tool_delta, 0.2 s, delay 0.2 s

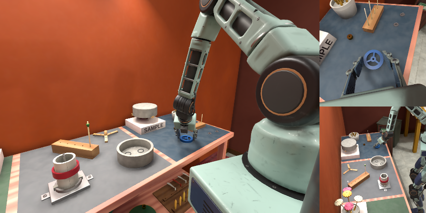R 146 364 758, 18 78 60, 96 0 -27, 68. Base. Camera 389, 0 26 97, 100 -1 0

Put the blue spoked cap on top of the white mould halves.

R509489465503500496494 B500500500
